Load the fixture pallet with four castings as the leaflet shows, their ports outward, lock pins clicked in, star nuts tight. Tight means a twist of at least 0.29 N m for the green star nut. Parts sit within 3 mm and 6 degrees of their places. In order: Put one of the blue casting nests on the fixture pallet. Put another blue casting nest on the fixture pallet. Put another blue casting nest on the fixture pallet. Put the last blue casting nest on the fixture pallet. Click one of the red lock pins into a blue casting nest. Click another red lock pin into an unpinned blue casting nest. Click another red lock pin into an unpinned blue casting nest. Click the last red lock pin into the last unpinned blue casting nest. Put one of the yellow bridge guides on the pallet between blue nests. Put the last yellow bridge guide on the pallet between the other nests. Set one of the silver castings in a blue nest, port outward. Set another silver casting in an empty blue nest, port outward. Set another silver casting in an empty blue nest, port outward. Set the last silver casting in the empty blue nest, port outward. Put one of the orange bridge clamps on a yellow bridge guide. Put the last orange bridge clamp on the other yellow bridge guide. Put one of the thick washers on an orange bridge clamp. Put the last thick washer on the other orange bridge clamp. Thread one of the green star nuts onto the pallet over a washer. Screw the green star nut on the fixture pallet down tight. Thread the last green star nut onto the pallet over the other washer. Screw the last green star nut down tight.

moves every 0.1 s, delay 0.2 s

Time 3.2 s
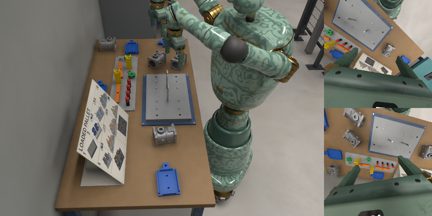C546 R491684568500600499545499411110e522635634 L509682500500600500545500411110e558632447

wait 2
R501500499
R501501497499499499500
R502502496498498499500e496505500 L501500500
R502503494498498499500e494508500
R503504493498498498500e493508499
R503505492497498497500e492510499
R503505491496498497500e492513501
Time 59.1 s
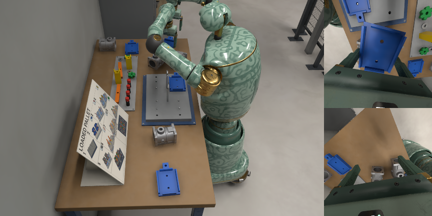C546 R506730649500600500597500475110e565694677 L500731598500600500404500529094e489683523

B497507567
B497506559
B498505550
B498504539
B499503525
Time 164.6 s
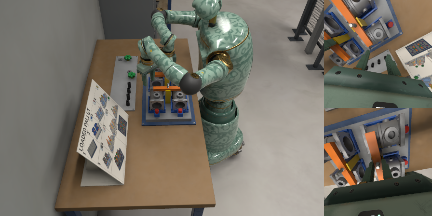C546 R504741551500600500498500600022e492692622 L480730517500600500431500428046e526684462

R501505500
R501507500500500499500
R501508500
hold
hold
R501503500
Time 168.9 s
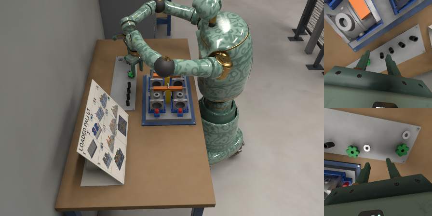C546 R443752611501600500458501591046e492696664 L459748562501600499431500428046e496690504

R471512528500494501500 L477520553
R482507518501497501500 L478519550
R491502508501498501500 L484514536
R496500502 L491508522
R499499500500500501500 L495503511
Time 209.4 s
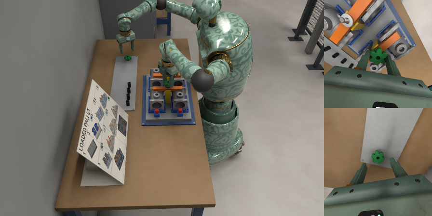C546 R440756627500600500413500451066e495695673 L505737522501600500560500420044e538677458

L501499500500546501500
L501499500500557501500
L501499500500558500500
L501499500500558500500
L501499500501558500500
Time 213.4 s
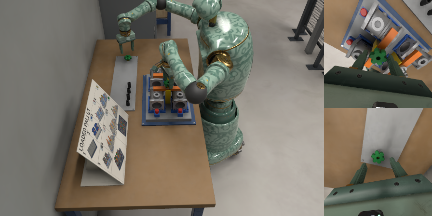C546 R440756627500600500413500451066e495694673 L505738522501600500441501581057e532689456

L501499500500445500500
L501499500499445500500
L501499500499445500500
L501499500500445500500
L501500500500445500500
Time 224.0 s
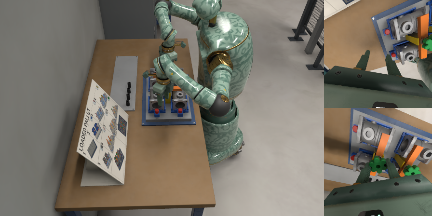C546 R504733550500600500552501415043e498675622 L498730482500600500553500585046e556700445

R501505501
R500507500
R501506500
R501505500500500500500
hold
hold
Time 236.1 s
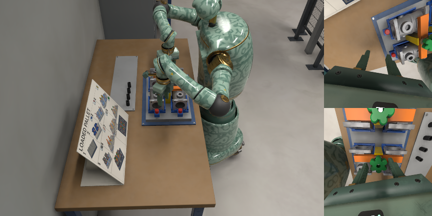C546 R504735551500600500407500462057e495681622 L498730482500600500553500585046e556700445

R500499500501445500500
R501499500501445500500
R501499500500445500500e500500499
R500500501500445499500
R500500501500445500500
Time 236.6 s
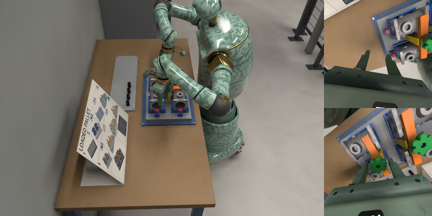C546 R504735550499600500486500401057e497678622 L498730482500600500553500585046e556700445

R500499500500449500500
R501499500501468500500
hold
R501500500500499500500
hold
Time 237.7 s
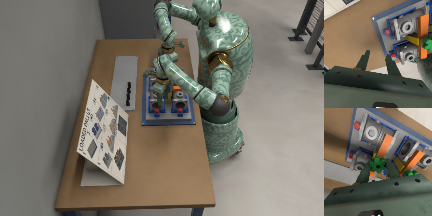C546 R504735551500600500562500422044e497677622 L498730482500600500553500585046e556699445

R501500500500543500500
R501500500499552500500
R501500500499554501500
R501500500500554500500
R501499501499554500500e496508500
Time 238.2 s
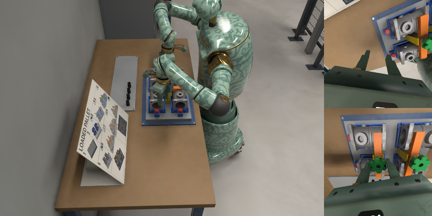C546 R504735550500600500503500400044e497678622 L498730482500600500553500585046e556699445

R501499501499555500500
R501499501499555500500
R501499501499554500500
R502499501500554500500
R502499501500555501500
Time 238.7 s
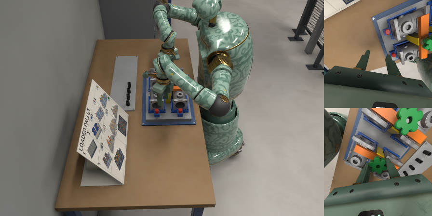C546 R504735550500600500422500438044e496681622 L498730482501600500553499585046e556699445

R502499502499555501500
R502499502499554501500
R503499501500554500500e497509500
R503499501500554500500
R503499501500554501500
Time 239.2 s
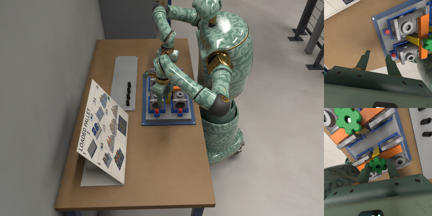C546 R504735550500600500410500544044e494684622 L498730482501600500553499585046e556700445

R503499501500554501500
R504499501500554501500e497512499
R504499501500554500500e497513498
R504499500500554500500
R504499500500554500500
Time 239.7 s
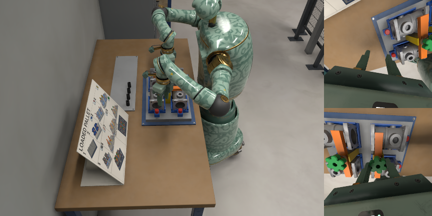C546 R503736551500600500491500600043e493690621 L498730482501600500553499585046e556700445

R504499500499554500500
R504499499499554500500
R504499499499554500500
R504499499499554500500
R504499499499550500514e499514496
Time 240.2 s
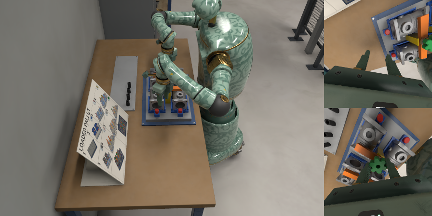C546 R503736551500600501574500567043e492693620 L498730482501600500553499585046e556700445

R503499499499532501500e499512497
hold
hold
R500499500499496500500
R501499500500477500500
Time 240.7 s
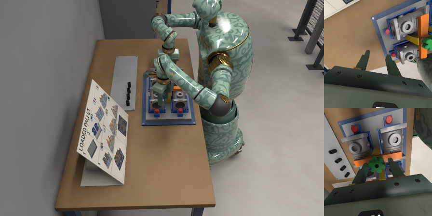C546 R504736551499600501600501504057e492699619 L498730482500600500553500585046e556700445

R501500500500457500500
R500500500501447500500
R500499501501445500500
R500499501500446499500
R500499500500446499500
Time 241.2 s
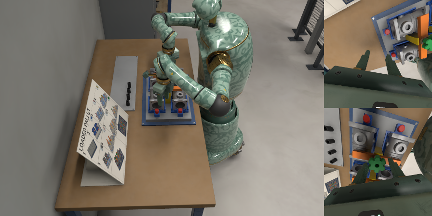C546 R504736551499600500583500555057e492695620 L498730482500600500553500585046e556700445

R500500500500446500500
R501500500500446500500e502492500
R501499501500445500500
R500499501500446500500
R501500501500446500500
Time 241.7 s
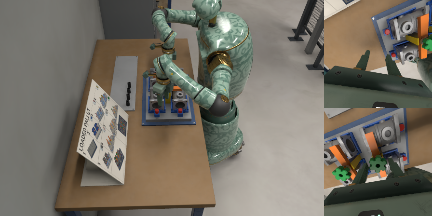C546 R504736550500600500485500599057e493688621 L498730482500600500553500585046e556699445

R501499500500446500500
R500499500500445500500e502493501
R500499500500445500500
R500500500501446500500
R500500500501446500500
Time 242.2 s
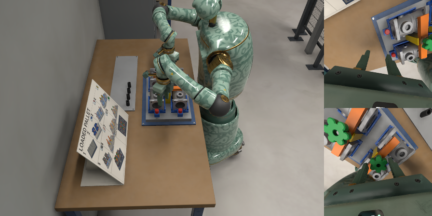C546 R504736551500600500412500547057e495684622 L498730482500600500553500585046e556700445

R501499500500446500500e501497501
R501499501500446500500
R500499501500445500500
R500499500500446499500
R501500500501446499500
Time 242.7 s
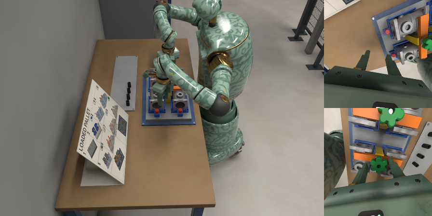C546 R504736551499600500414500449057e496681622 L498730482500600500553500585046e556700445

R501500501501445500500
R500499500500445500500
R500499500500446500500
R500500500500446500500
R501500500500449500500
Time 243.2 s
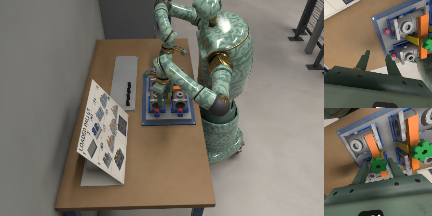C546 R504736551500600500500500400057e497677622 L498730482500600500553500585046e556700445

R501499501501468500500
hold
R500500500500499500500
R500500500
R500499500500500500460e498504501
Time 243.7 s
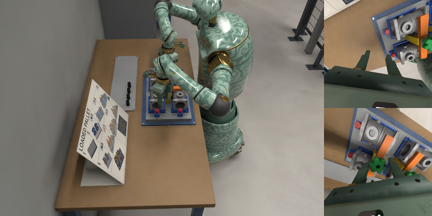C546 R504735551500600500564501423057e498676622 L498730482500600500553500585046e556700445

R501499500500500500460
R501500500500501500460
R501500500500500500490
R501500500500504500490
R501500500500523500490
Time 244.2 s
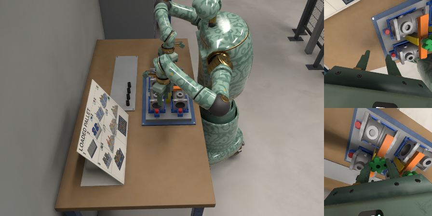C546 R504735551500600500564500423043e497677622 L498730482501600500553500585046e555700445

R501500500499543500500
R501500500499552500500
R501500500499554500500
R501500500499555501500
R501500500499555501500
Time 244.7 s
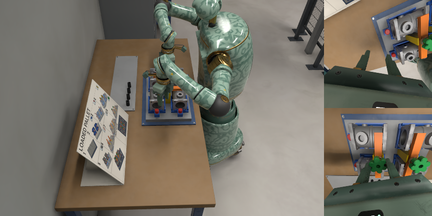C546 R504736551500600501516501401043e497678622 L498730482500600500553499585046e556700445

R501500501499554501500
R501500501499554501500e496506501
R501500501499554501500
R502500501499554501500
R502500501500555502500
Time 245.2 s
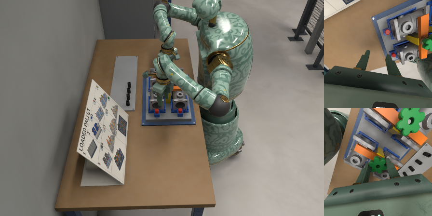C546 R504736550501600500424501436043e496680622 L498730482500600500553499585046e556700445

R502500501500554502500e497508501
R502500502500554502500
R502500502500554502500
R503500501500554502500
R503500501500554501500
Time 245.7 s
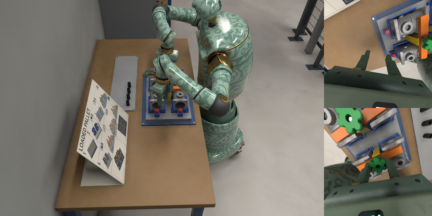C546 R504736550501600500405501532043e495684622 L498730482501600500553499585046e555700445

R503500501501554501500
R504500501501554501500e498510497
R504500501501554501500
R504499500500555500500
R504499500500554500500
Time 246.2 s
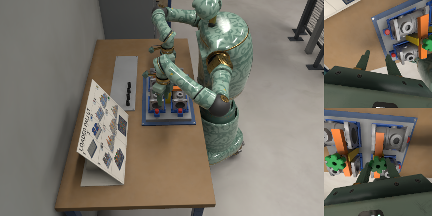C546 R503736551500600499478501598043e493688622 L498730482501600500553499585046e556700445

R504499500500554500500
R504499500500554500500
R504499499500554500500e499513495
R504499499500554500500e499515495
R504499499499550500514
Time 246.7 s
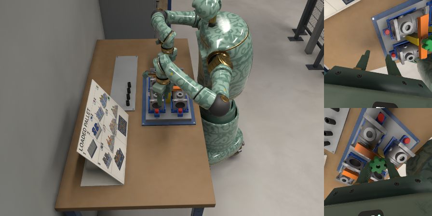C546 R503736551500600500579500561043e492694620 L498730482501600500553499585046e556699445

R503499499499531500500
R503499499500511500500
hold
hold
hold
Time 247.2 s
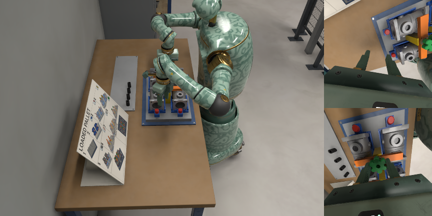C546 R504736551500600500600500506046e492698620 L498730482501600500553500585046e556699445

R500500500500496500500
R500500500500476500500
R501499500500456500500
R501499501500446500500
R500500501500444500500
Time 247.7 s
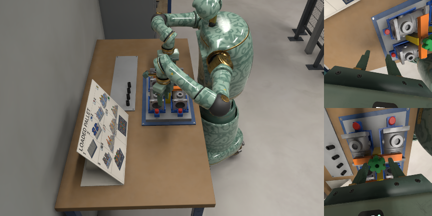C546 R504736550500600500598500521057e492697619 L498730482501600500553499585046e556699445

R500499500500445500500
R500499500500445500500e501492502
R500499500500445500500
R500500501500445500500
R501499501500445500500
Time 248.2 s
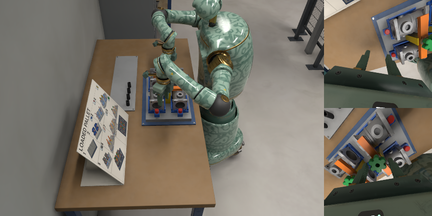C546 R504736551500600500531500595057e493690621 L498730482500600500553500585046e556699445

R501499500501445500500
R500499500501445500500
R500500500500444500500
R501500501500444500500e501496501
R501500501500445500500
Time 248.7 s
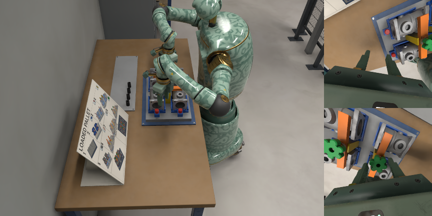C546 R504736550500600501434499575057e494685621 L498730482500600500553500585046e556700445

R500499500500445499500
R500499500500445500500
R500499500500444500500
R500500501501445500500
R501499500501445500500
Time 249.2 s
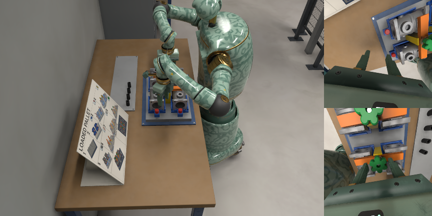C546 R504736551500600500405499469057e496681622 L498730482500600500553500585046e555700445

R501499500500445500500
R500500501500445499500
R500500501501444499500e500500500
R501499500501444500500
R501499500500445500500
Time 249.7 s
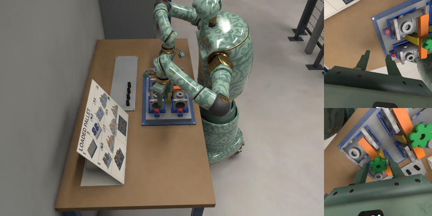C546 R504736551500600500479500402057e497678622 L498730482500600500553500585046e556700445

R501500500500445500500
R500500500500448500500
R500499500500467500500
hold
hold
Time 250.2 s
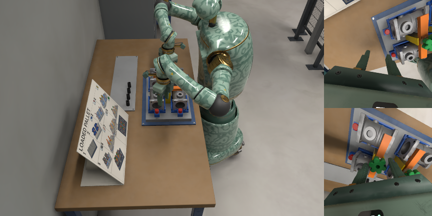C546 R504736550500600500566500425057e497677622 L498730482500600500553500585046e556700445

hold
R501500501500500500460
R501500501500500500460
R501500500500500500460
R501500500500500500490
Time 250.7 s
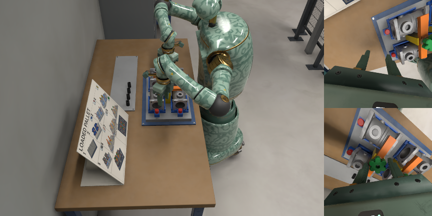C546 R504736551500600500573500431046e497676622 L498730482500600500553500585046e556700445

R501500500500513500490
R501500500500535500490
R501500500500551500500
R501500500500555500500
R501500500500556500500e497507499
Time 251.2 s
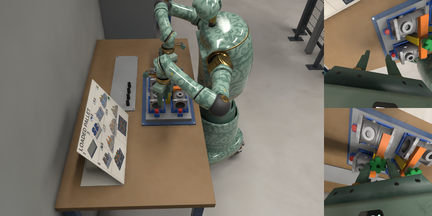C546 R504736551500600500535500406046e497677622 L498730482500600500553500585046e556700445

R501500500499556500500
R501500501499556500500
R501500501499556500500
R501500501499556501500
R501500501499556501500
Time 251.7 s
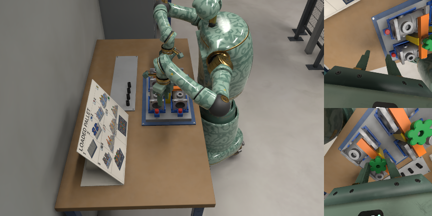C546 R504736550500600501444500417046e496679622 L498730482500600500553499585046e556700445

R502500501499556501500
R502500501499556501500
R502500501499556501500e496510501
R502500502499556501500
R503500502500556501500
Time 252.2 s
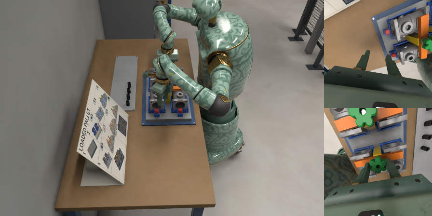C546 R504736550501600500400501508046e495681622 L498730482501600500553499585046e556700445

R503500501500556501500
R503500501500556501500
R503500501500556501500
R504500501500556500500e498509498
R504499501500556500500e498511496
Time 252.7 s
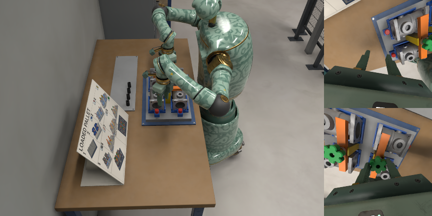C546 R503736550500600499469501595046e494687622 L498730482501600500553499585046e555700445

R504499500500556500500e498511497
R504499500500555499500e498512497
R504499500500549499500
R504499499499538499500
R503499499499531500500
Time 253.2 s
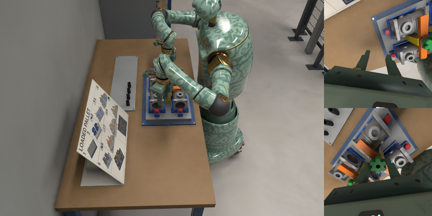C546 R504736551499600501564500577046e493692621 L498730482501600500553500585046e556699445

R502499501499529500500
R501499502500528500490
R502499502500529500490
R502499502500523500490
R502499502500512500500
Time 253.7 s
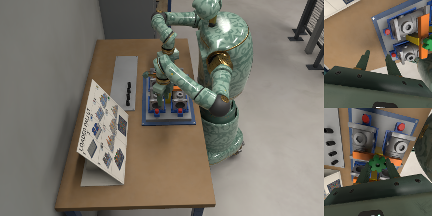C546 R504736550500600500593500538043e492695620 L498730482501600500553499585046e556699445

hold
hold
R502499502500503500515
hold
hold
hold
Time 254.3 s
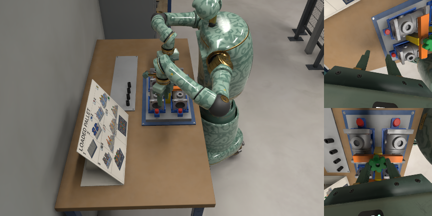C546 R504736550500600500597500525043e492696620 L498730482501600500553499585046e556699445

R500498500
R500490500
R500481502
R500474507
R499471515
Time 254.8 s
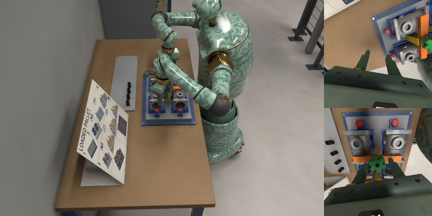C546 R504733551500600500597500523058e493693620 L498730482501600500553499585046e556699445

R496482532
R493495549500500500488
R491502559e491509555
R492504562
R492505562
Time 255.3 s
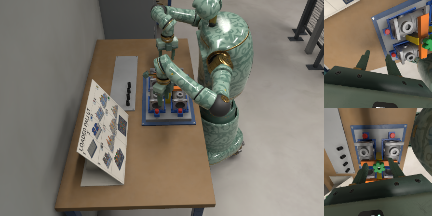C546 R502725567499600500597501523046e490690639 L498730482500600500553499585046e556699445

R492505563501500499500
R492505563
R492505562
R492505561
R493505558
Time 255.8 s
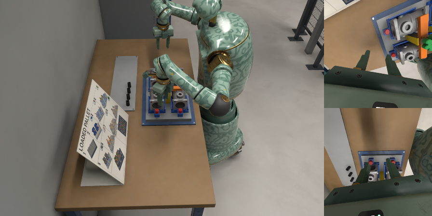C546 R498727597499600499597501523046e493693667 L498730482500600500553499585046e556699445

R494504545
R496502528
R498501513
R500500504
hold
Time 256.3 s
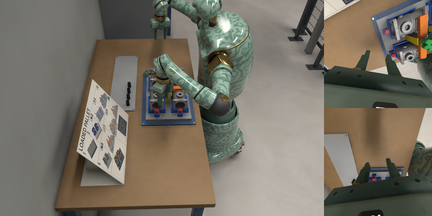C546 R494729623500600499597501523046e506695691 L498730482500600500553499585046e556699445

hold
hold
hold
hold
hold
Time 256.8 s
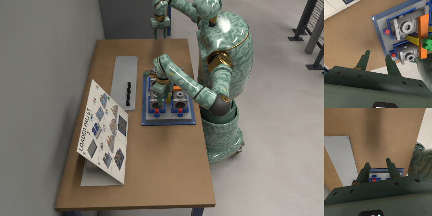C546 R494729624500600500597500523046e507695692 L498730482500600500553500585046e556699445

hold
hold
hold
hold
hold
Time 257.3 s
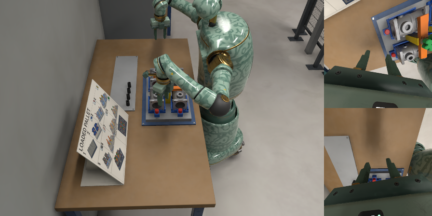C546 R494729624500600500597500523046e507695692 L498730482500600500553500585046e556699445

done
